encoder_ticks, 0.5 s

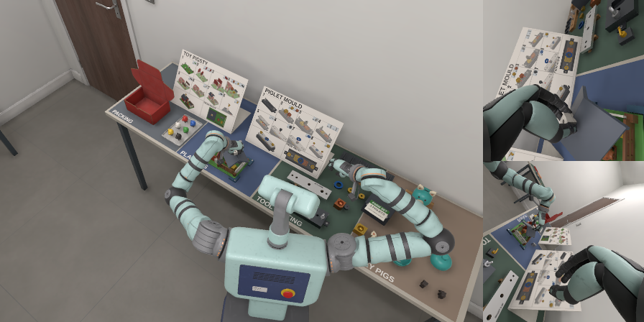R joints 95 110 -28 135 131 -68 31, 400 -194 332, 42 5 -91, 58 76 30, 14, tips 13 26 104, 18 52 105, 3 53 105. L joints 60 52 -10 106 102 -104 9, 592 209 132, 29 9 -95, -46 88 -6, 12, tips 13 -27 104, 19 -52 105, 3 -52 105. Torso joints 132. Base. Camera -425 75 1420, 60 6 -80, 13 -99 2
3134,3300,1730,3588,3543,1272,2398,14,13,26,104,18,52,105,3,53,105,2733,2634,1934,3255,3207,869,2146,12,13,-27,104,19,-52,105,3,-52,105,132,0,0,2048

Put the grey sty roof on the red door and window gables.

3133,3300,1729,3589,3542,1274,2397,13,13,26,104,18,52,105,3,53,105,2752,2663,1930,3162,3050,889,2247,0,15,-57,90,17,-31,96,4,-42,100,133,0,0,2048
